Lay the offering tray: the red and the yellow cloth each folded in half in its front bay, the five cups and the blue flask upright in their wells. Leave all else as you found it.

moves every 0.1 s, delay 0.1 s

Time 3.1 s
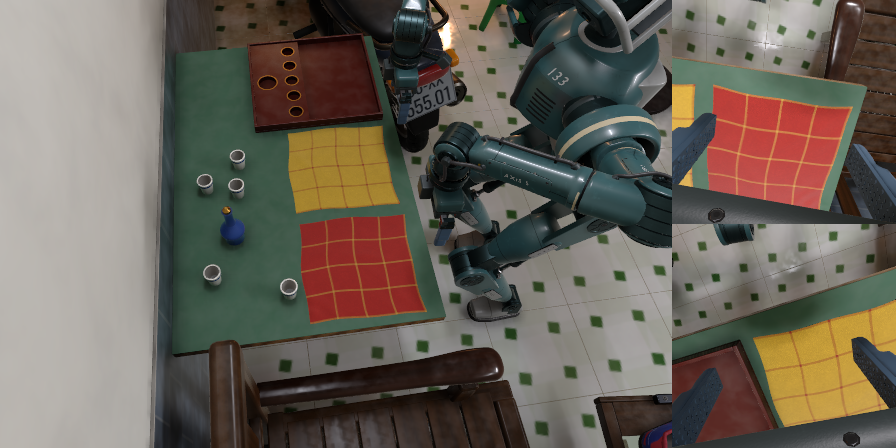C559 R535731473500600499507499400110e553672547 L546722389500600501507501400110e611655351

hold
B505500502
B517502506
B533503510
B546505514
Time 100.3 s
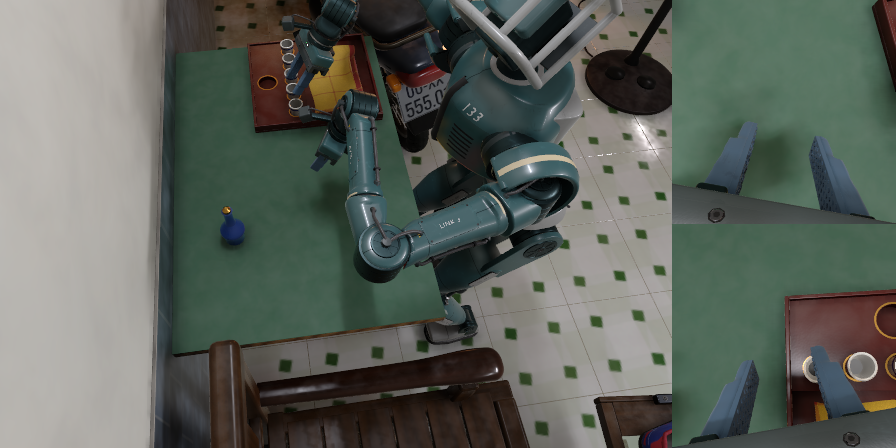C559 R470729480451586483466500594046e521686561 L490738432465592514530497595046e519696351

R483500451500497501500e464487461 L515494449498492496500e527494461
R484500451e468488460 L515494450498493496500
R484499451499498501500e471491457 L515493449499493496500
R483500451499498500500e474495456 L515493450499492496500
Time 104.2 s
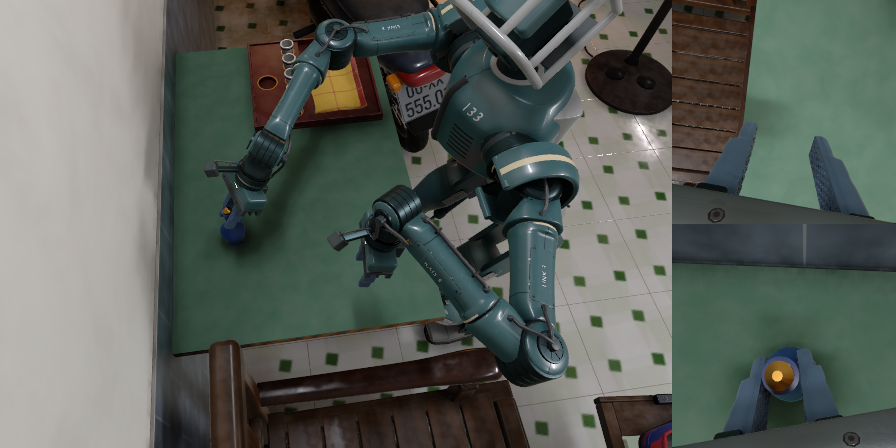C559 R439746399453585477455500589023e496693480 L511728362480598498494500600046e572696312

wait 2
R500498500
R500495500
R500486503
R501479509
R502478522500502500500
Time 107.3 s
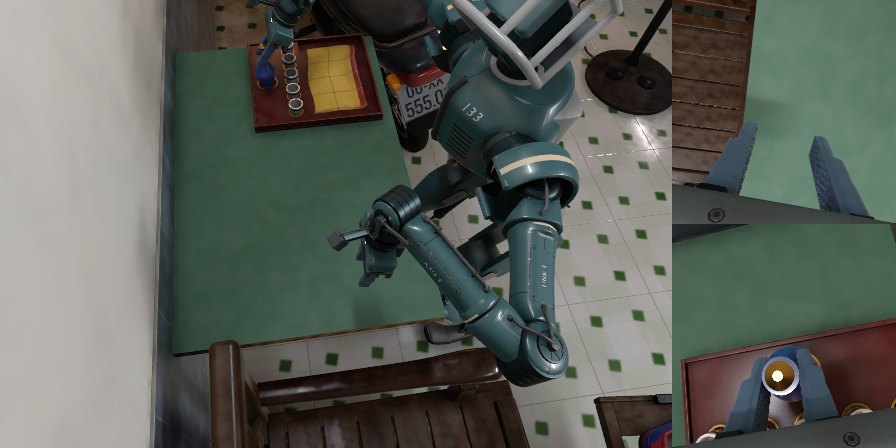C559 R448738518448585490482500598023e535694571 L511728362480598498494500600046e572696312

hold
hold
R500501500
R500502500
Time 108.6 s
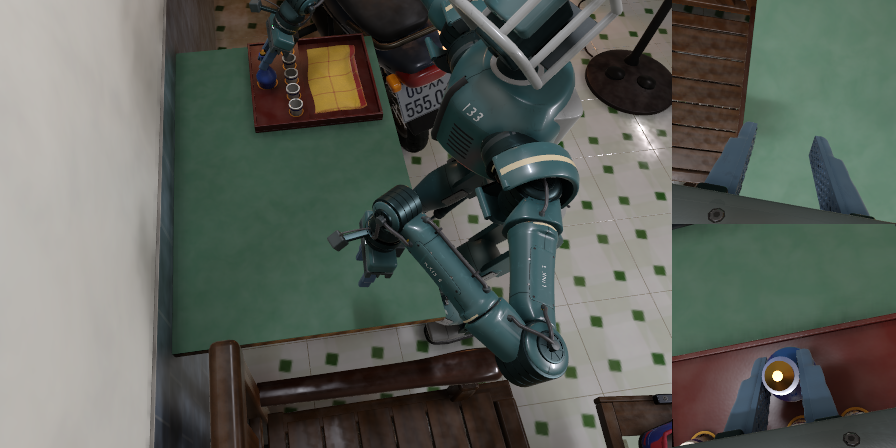C559 R448744519448585490482500598023e535696571 L511728362480598498494500600046e572696312

Re497496498
hold
hold
hold
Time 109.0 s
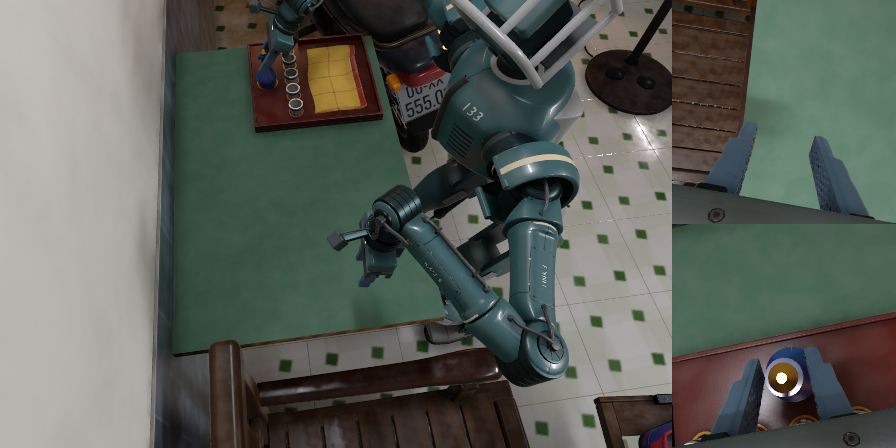C559 R448744519449585491483500599036e535695571 L511728362480598498494500600046e572696312

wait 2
R501499501
R503495501
R507487501
R511478502500499500524
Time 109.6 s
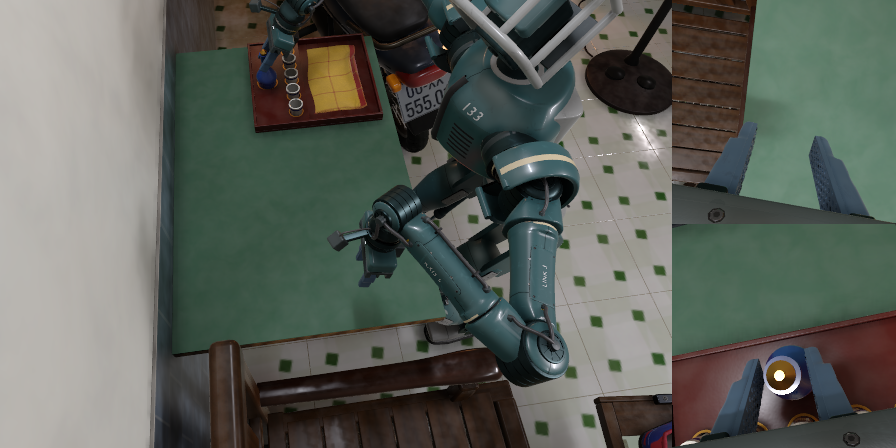C559 R449743519449585491483500599036e536694572 L511728362480598498494500600046e572696312

R515471502
R518466503500500500500
R519464502
R518464503
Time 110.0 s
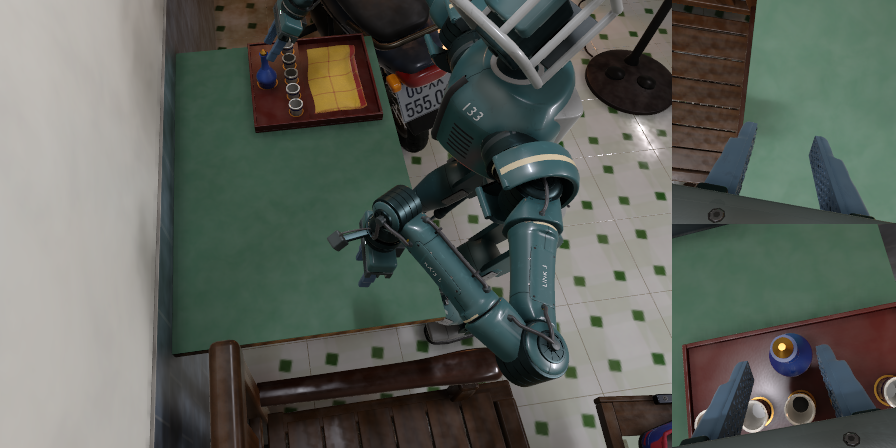C559 R456730520448585491482500598060e541694574 L511728362480598498494500600046e572696312

R516468503
R514474502
R508484501
R504493501
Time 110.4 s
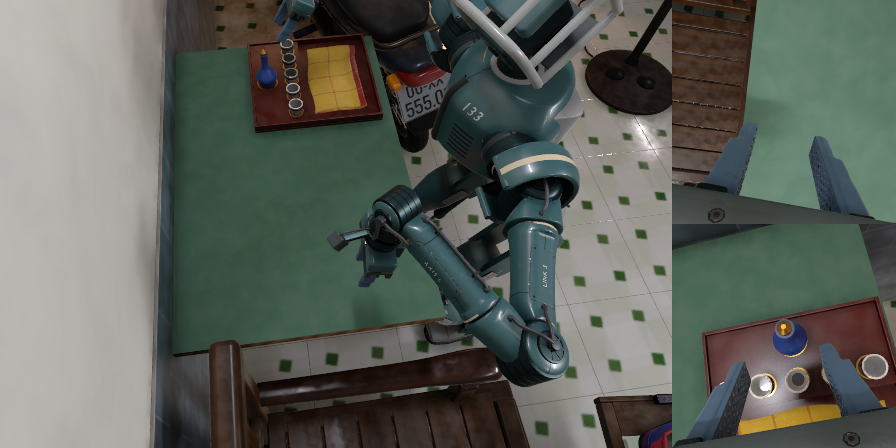C559 R462717521448585491482500598060e544693575 L511728362480598498494500600046e572696312

R501498501
R500499500
hold
hold
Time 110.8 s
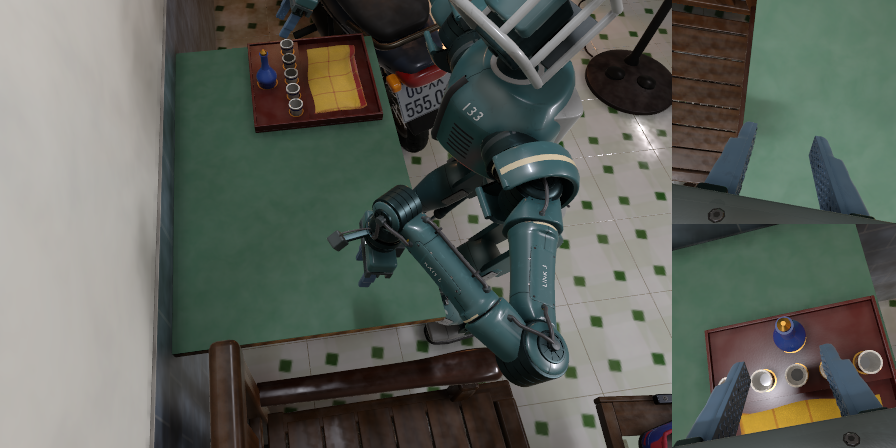C559 R463716522449585491482500598060e544693575 L511728362480598498494500600046e572696312

hold
hold
hold
hold
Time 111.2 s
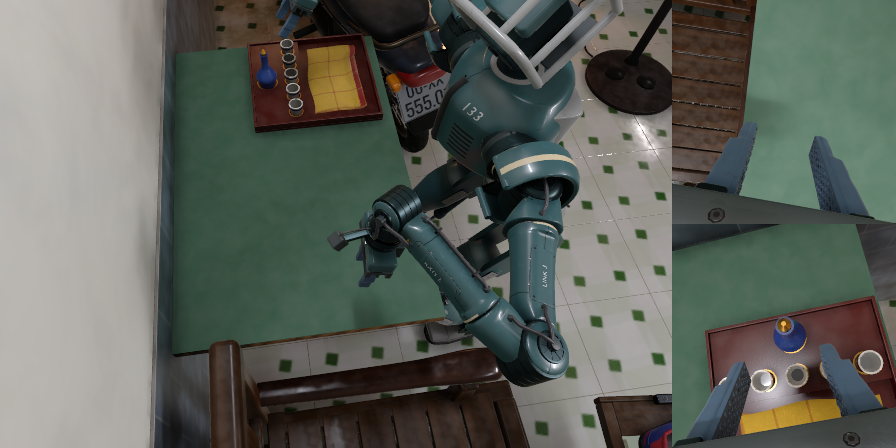C559 R463716522449585491482500598060e544693575 L511728362480598498494500600046e572696312

hold
hold
hold
hold
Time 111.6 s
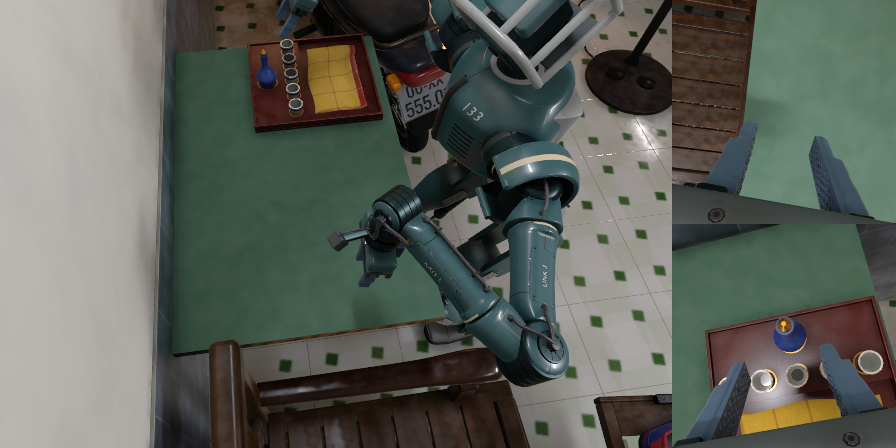C559 R463716522449585491482500598060e544693575 L511728362480598498494500600046e572696312

done
